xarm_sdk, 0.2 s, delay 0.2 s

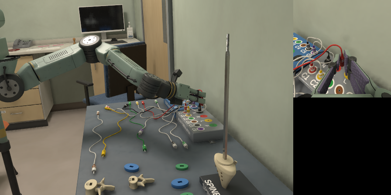R 957 -94 883, 86 35 -38, 46 -85 26, 11. Base. Camera 608 -1082 1221, 13 94 -30, 99 -16 -6
arm.set_servo_cartesian([956.8, -94.1, 883.1, 146.3, -62.5, 58.9])
arm.set_gripper_position(77)
base.move(0.0, 0.0, 0.0)

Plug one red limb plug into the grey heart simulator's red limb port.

arm.set_servo_cartesian([962.1, -89.8, 869.9, 145.9, -76.5, 50.0])
arm.set_gripper_position(0)
base.move(0.0, 0.1, 0.0)
